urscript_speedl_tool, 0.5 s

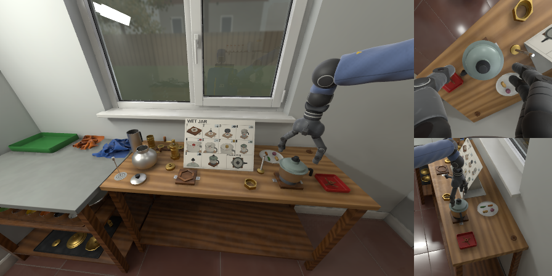R 433 388 538, 0 100 0, -70 0 71, 121, tips 0 -72 177, 15 71 178, -15 71 178. Base. Camera 577, 0 49 87, 100 1 0

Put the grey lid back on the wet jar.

speedl(in_tool([0.000, 0.000, -0.074, 0.00, 0.00, 0.00]), a=5)
rq_move(53)
set_thumb([0.000, 0.000, 0.000])
set_index([0.000, 0.000, 0.000])
set_middle([0.000, 0.000, 0.000])
set_base([0.000, 0.000, 0.000])
